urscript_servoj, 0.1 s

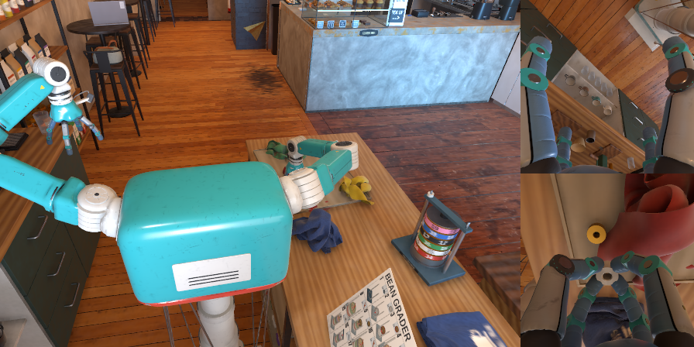R joints 60 61 -75 75 -93 70 -22, 510 -413 99, 0 0 -100, -68 -73 0, 14, tips 0 -14 121, 14 0 121, 0 14 122, -14 0 121. L joints 101 92 -60 108 -57 115 -42, 334 375 522, 0 0 -100, 0 -100 0, 126, tips 0 73 123, 73 0 123, 0 -73 123, -73 0 123. Torso joints 597. Base. Camera -685 9 1073, 79 -17 -59, -20 -98 2
servoj([1.0418, 1.0711, -1.3015, 1.3038, -1.6269, 1.2263, -0.3769]) # right
rq_move(226) # right
set_thumb([0.000, -0.014, 0.121]) # right
set_index([0.014, 0.000, 0.121]) # right
set_middle([0.000, 0.014, 0.122]) # right
set_ring([-0.014, 0.000, 0.121]) # right
servoj([1.7691, 1.6012, -1.0498, 1.8780, -1.0020, 2.0093, -0.7379]) # left
rq_move(0) # left
set_thumb([0.000, 0.073, 0.123]) # left
set_index([0.073, 0.000, 0.123]) # left
set_middle([0.000, -0.073, 0.123]) # left
set_ring([-0.073, 0.000, 0.123]) # left
set_torso([0.597])
set_base([0.000, 0.000, 0.0000])

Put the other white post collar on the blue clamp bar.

servoj([1.0286, 1.2379, -1.2766, 1.4920, -1.6006, 1.2501, -0.2478]) # right
rq_move(255) # right
set_thumb([0.000, 0.012, 0.102]) # right
set_index([-0.019, 0.000, 0.094]) # right
set_middle([0.000, -0.022, 0.091]) # right
set_ring([0.021, 0.000, 0.091]) # right
servoj([1.7691, 1.6021, -1.0496, 1.8786, -1.0018, 2.0092, -0.7382]) # left
set_base([0.000, 0.000, 0.0001])
